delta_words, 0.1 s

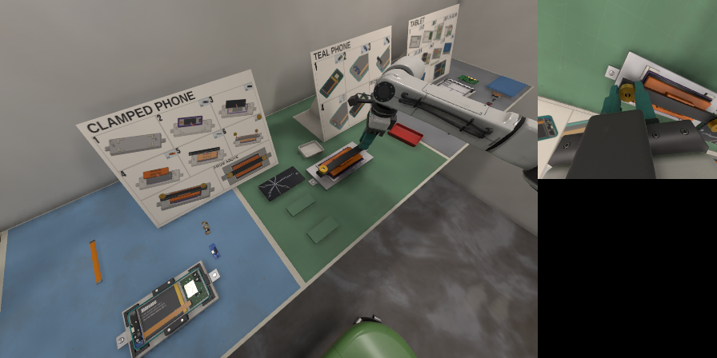R 331 460 475, 0 100 0, -33 0 -94, 25. Base. Head -35 55. Camera 517, 0 82 57, 100 0 0

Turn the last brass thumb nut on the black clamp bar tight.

R right 0 tipaway 0 open 11 B500500500
